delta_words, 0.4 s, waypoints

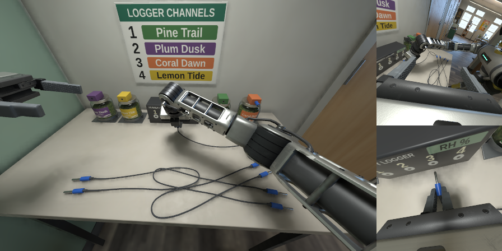R -47 357 449, 2 90 43, 100 0 -4, 13. L -265 116 235, 97 19 14, 16 -11 -98, 110. Base. Camera 1230, 0 63 78, 100 0 0

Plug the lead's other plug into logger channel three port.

R up 1 away 14 tipaway 0 close 13 L right 0 B500500500
